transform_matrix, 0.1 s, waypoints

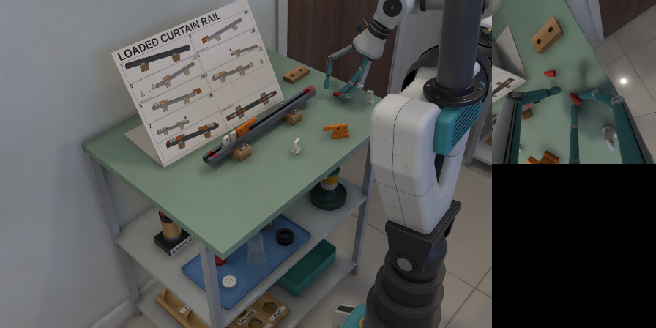R 440 -403 17, 34 25 -91, -83 -37 -41, 36, tips 0 -38 200, 14 10 200, -16 10 200. Camera -194 716 864, 50 -56 -66, -77 -64 -4
matrix: 0.436 -0.833 0.342 0.440 -0.897 -0.369 0.245 -0.403 -0.078 -0.413 -0.907 0.017; gripper: 0.036; thumb: 0.000 -0.038 0.200; index: 0.014 0.010 0.200; middle: -0.016 0.010 0.200

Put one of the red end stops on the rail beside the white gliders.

matrix: 0.420 -0.643 0.640 0.437 -0.907 -0.301 0.294 -0.402 0.004 -0.704 -0.710 0.017; gripper: 0.038; index: 0.015 0.010 0.201
